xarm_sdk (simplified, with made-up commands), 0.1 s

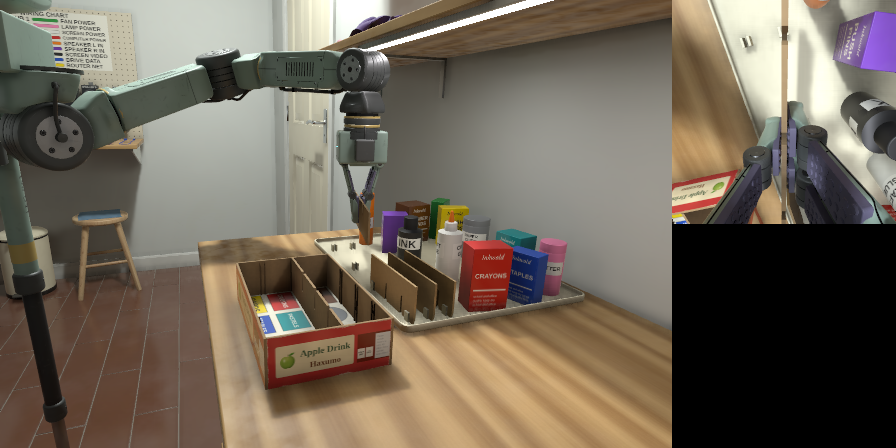R 743 -116 898, 0 0 -100, 98 -19 0, 2. Base. Camera 495 -831 1082, 26 93 -26, 96 -27 2
arm.set_servo_cartesian([742.6, -115.7, 897.6, 179.8, 0.1, 79.3])
arm.set_gripper_position(15)
base.move(0.0, 0.0, 0.0)

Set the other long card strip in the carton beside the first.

arm.set_servo_cartesian([727.9, -134.0, 902.8, 180.4, 0.0, 65.6])
arm.set_gripper_position(0)
base.move(-0.1, 0.1, 0.0)
